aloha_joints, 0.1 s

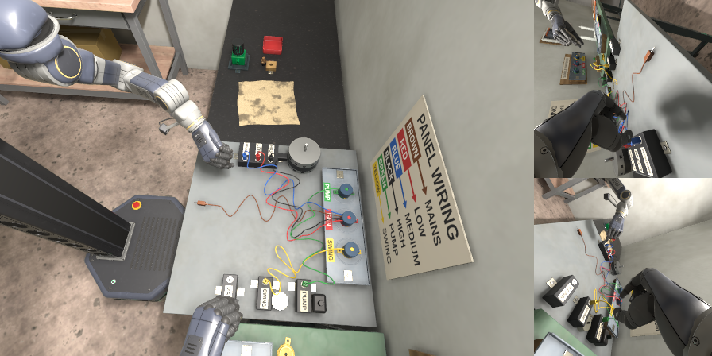R joints 68 61 -63 81 112 -79 -101, 528 -264 175, 54 32 -78, -13 94 30, 10, tips 15 29 124, 15 65 126, 6 43 74, -10 40 66, -21 39 59. L joints 81 41 -98 121 44 -54 -57, 462 151 79, 65 14 -74, -21 98 0, 11, tips 15 -28 124, 15 -66 126, 7 -42 70, -10 -40 63, -22 -40 56. Torso joints 483. Base. Camera 577 -250 752, 0 46 -89, 100 5 3
[1.412, 0.717, -1.705, 2.106, 0.768, -0.948, -0.995, 0.11, 0.015, -0.028, 0.124, 0.015, -0.066, 0.126, 0.007, -0.042, 0.070, -0.010, -0.040, 0.063, -0.022, -0.040, 0.056, 1.179, 1.058, -1.095, 1.407, 1.956, -1.375, -1.756, 0.10, 0.015, 0.029, 0.124, 0.015, 0.065, 0.126, 0.006, 0.043, 0.074, -0.010, 0.040, 0.066, -0.021, 0.039, 0.059, 0.483, 0.000, 0.000, 0.000]

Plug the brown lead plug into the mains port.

[1.146, 0.809, -1.496, 2.068, 0.945, -1.194, -0.827, 0.11, 0.015, -0.029, 0.125, 0.015, -0.066, 0.125, 0.007, -0.042, 0.072, -0.010, -0.039, 0.064, -0.022, -0.040, 0.059, 1.179, 1.058, -1.096, 1.407, 1.956, -1.375, -1.757, 0.11, 0.015, 0.029, 0.124, 0.015, 0.065, 0.126, 0.006, 0.043, 0.074, -0.010, 0.040, 0.065, -0.021, 0.039, 0.059, 0.483, 0.000, 0.000, 0.000]
